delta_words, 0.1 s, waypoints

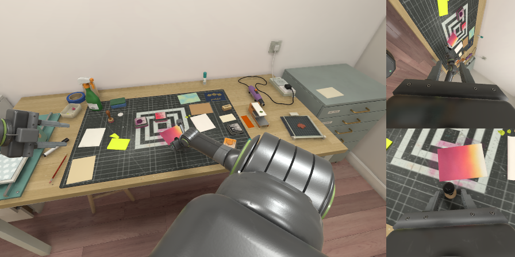R -76 734 636, -34 80 49, 83 1 56, 50. L -378 393 380, 45 67 60, 15 -71 69, 44. Camera 764, 0 69 72, 100 0 0

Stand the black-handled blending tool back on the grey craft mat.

R right 6 up 15 near 9 tipaway 0 L right 0 tipaway 0
